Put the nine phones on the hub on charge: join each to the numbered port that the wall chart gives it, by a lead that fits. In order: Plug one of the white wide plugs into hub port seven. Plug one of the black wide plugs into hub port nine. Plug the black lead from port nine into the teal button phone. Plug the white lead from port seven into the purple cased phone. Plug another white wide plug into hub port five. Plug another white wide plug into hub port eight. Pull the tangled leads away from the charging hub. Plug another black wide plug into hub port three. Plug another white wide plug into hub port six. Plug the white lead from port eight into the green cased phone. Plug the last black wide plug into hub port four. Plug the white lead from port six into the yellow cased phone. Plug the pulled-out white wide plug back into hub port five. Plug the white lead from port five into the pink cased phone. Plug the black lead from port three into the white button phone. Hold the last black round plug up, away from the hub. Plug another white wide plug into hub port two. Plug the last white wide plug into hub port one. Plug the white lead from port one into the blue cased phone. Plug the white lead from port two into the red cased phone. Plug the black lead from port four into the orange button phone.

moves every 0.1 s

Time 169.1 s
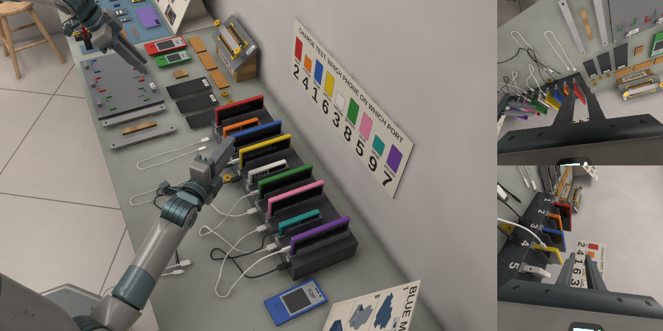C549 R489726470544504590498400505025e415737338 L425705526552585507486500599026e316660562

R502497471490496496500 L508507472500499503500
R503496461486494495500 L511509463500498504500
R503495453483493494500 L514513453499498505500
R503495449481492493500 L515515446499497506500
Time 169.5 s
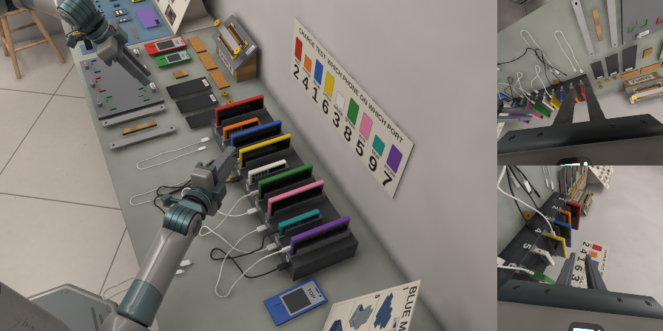C549 R490725458540516591492402520025e423730324 L429709514548587508484500599026e328664560

R502494445479491492500 L516517441499497507500
R503494442478491492500 L517518438499497507500
R503494438477490491500 L518520437499497507500
R503494435475490491500 L518520437499497507500
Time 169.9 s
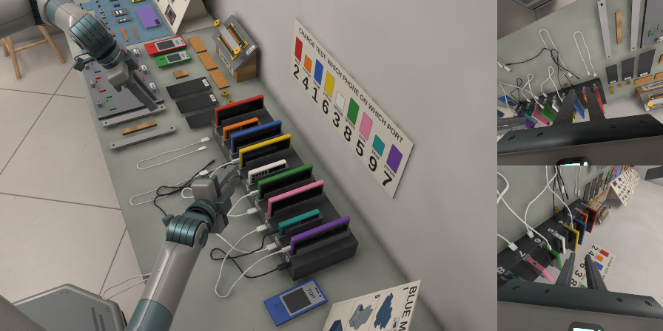C549 R491723439533534588479412542025e435711304 L435715494541591508480500598026e351670553

R504493432474490490500 L517520438499497507500
R503493430473490490500 L517520438498497507500
R503493429473490490500 L517521438498497507500
R503493429473490490500 L517522439498497507500
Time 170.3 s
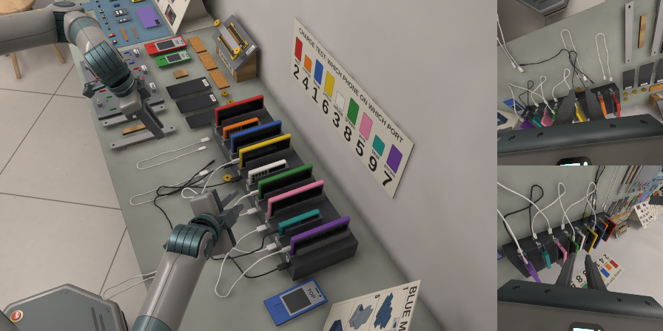C549 R493722416530556577464431563025e439688287 L441722473532594508476500597026e372676540

R503493430473490489500 L517523439498497506500
R503493431473490489500 L517524439498497506500e547512451
R503493433474491489500 L516525440498497506500e545503452
R503494436475492489500 L516525441498497506500e541502451
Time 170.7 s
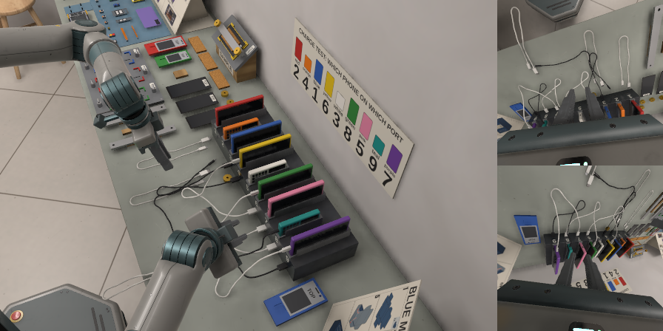C549 R494720393531573561450458576025e437673276 L447731453524597507473500596026e389680523

R503494441477493490500 L516526442498497506500
R503494444478494490500 L516528442498497506500
R502494448480495491500 L516530442498497506500
R502495453481496491500 L516532443497497506500
